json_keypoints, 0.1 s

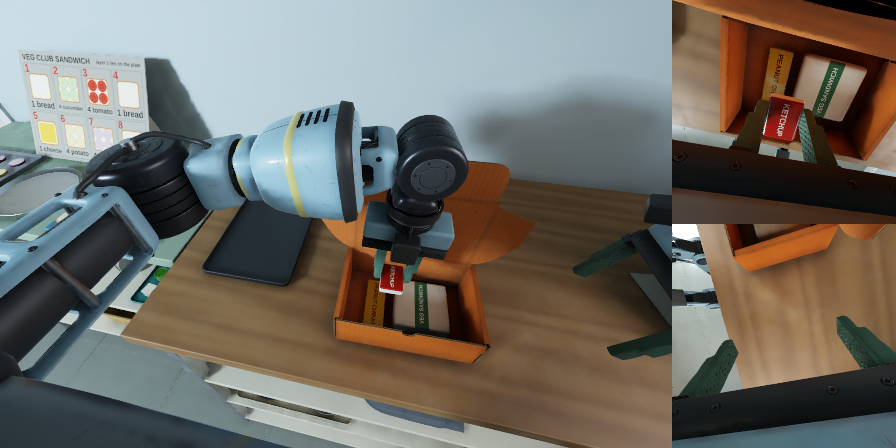R 431 -294 149, 1 35 -94, 100 -1 1, 110. L 450 -19 119, -1 3 -100, 2 -100 -3, 35. Base. Camera 175 16 493, 69 14 -71, 20 -98 0
{"right": {"points": [429.1, -335.6, 261.2, 365.7, -293.3, 148.1, 495.3, -294.9, 149.1]}, "left": {"points": [451.6, -23.0, 238.9, 450.7, -46.5, 118.0, 449.9, 8.7, 119.9]}, "base": [0.0, 0.0, 0.000]}

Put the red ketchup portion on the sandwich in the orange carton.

{"right": {"points": [428.9, -335.6, 261.7, 365.6, -293.2, 148.6, 495.2, -294.8, 149.7]}, "left": {"points": [457.6, -64.7, 237.9, 457.5, -87.2, 117.2, 456.7, -35.4, 118.7]}, "base": [0.0, -0.2, 0.000]}
